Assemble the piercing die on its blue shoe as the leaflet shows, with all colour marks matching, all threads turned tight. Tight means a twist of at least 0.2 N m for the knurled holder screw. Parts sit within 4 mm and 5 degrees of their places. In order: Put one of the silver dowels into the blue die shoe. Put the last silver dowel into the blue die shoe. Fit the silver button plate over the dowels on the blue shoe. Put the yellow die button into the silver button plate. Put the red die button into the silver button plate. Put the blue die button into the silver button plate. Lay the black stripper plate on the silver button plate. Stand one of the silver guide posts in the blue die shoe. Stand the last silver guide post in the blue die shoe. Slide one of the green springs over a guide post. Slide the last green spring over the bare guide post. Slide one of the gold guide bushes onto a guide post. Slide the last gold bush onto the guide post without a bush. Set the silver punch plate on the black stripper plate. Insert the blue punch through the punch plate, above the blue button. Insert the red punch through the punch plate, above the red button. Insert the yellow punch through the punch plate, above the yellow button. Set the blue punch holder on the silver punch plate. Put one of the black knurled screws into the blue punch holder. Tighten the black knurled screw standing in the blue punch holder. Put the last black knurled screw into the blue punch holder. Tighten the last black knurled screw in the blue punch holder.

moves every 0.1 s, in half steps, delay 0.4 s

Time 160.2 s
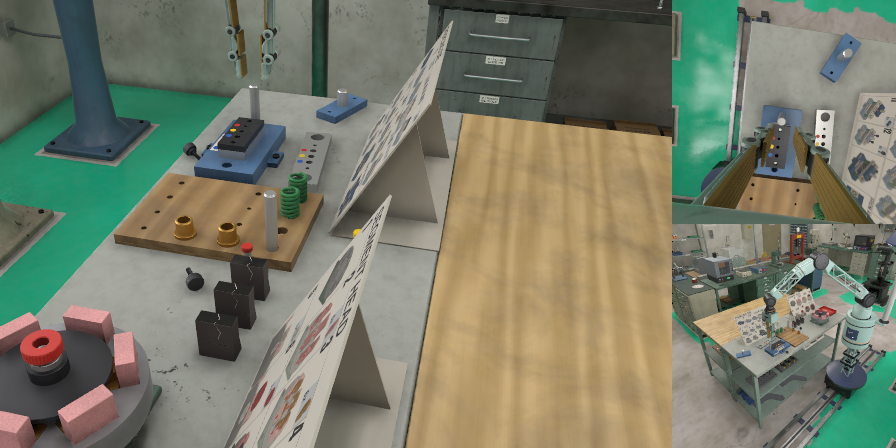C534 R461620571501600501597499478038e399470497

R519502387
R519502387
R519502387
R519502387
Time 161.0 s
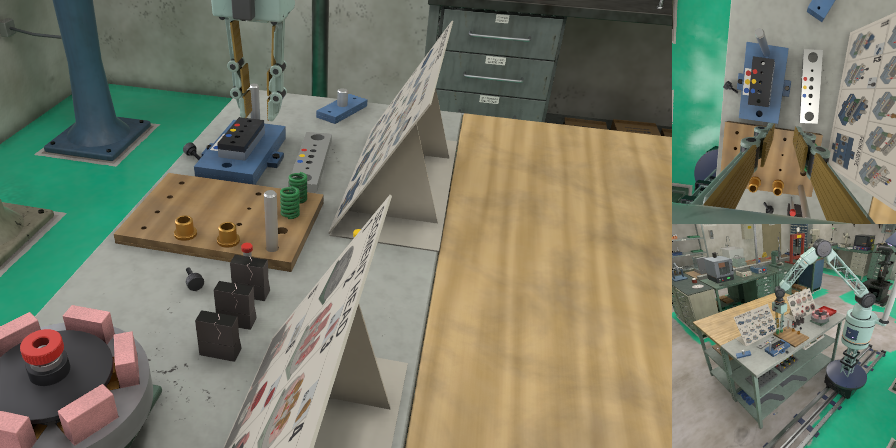C534 R468621524500600502598500478038e405453471

R519504387
R519504390
R517502397
R513502411
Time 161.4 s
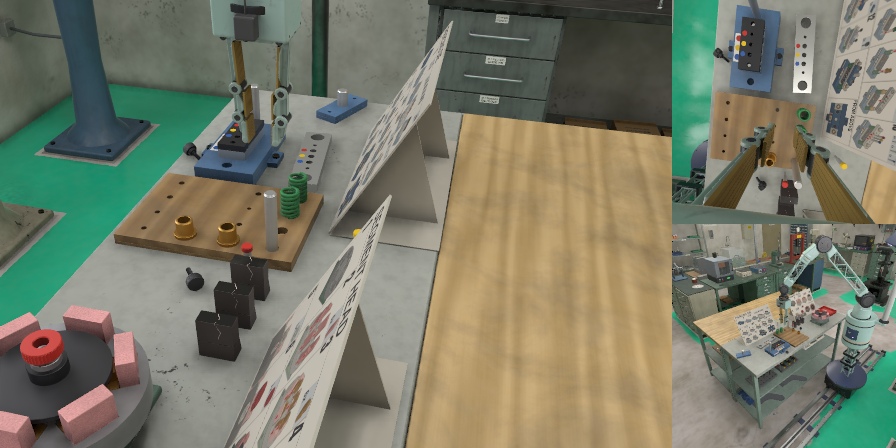C534 R472621500500600502598500478038e408447458

R511502436
R508502460
R503500483
hold
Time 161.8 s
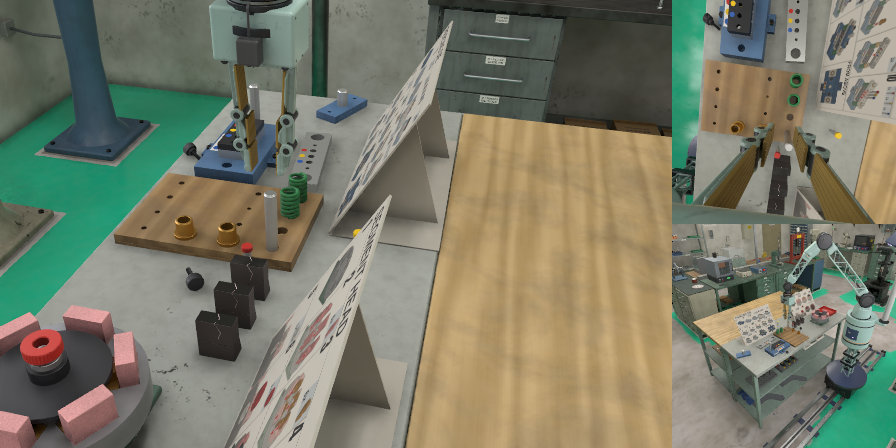C534 R476622476500600502598500478038e412443442

hold
hold
R503518499
R503538499
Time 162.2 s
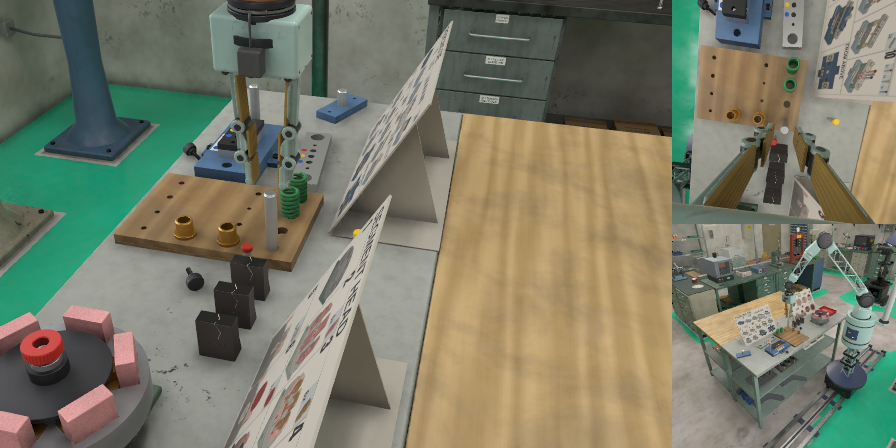C534 R477622470500600501598500478038e413443439

R503554499
R500554500
R500542500
R498530499
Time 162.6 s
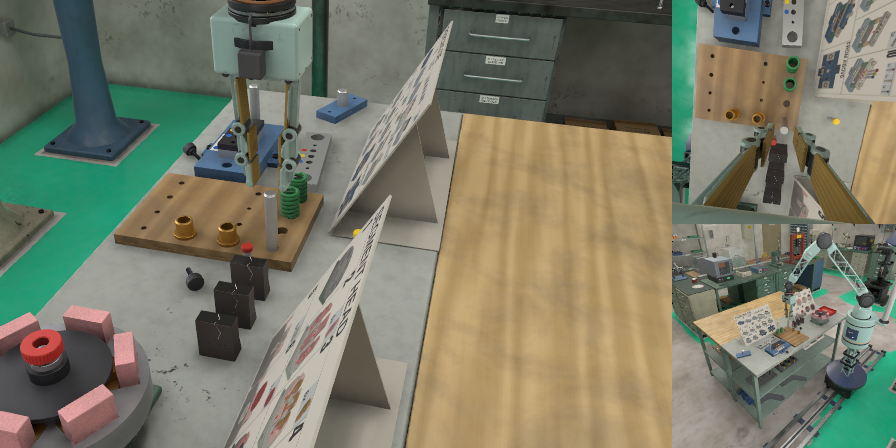C534 R477624470500600500598500478038e414443440

R498514499
hold
hold
R500500500500500500462
